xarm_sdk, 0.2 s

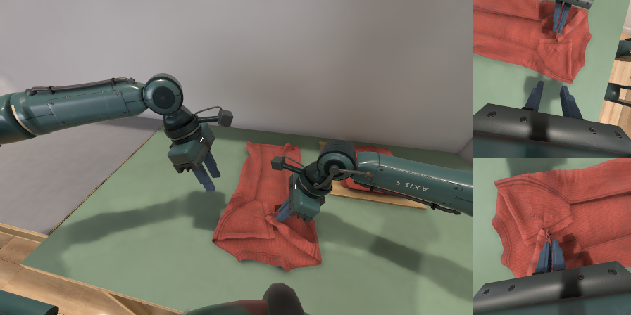R 421 -39 37, 0 35 -94, 100 -1 0, 4. L 409 134 141, 0 -34 -94, -100 0 0, 33. Base. Head 11 39. Camera 113 17 461, 76 15 -63, 20 -98 0
right.set_servo_cartesian([420.9, -39.2, 37.0, -179.9, -20.3, 89.2])
right.set_gripper_position(32)
left.set_servo_cartesian([409.1, 134.5, 141.3, 179.9, -19.7, -90.2])
left.set_gripper_position(258)
base.move(0.0, 0.0, 0.0)
head.move(11.4, 39.1)

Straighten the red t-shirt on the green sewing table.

right.set_servo_cartesian([420.8, -48.4, 50.2, -179.9, -20.3, 89.2])
right.set_gripper_position(40)
left.set_servo_cartesian([409.1, 134.5, 141.3, 179.9, -19.7, -90.1])
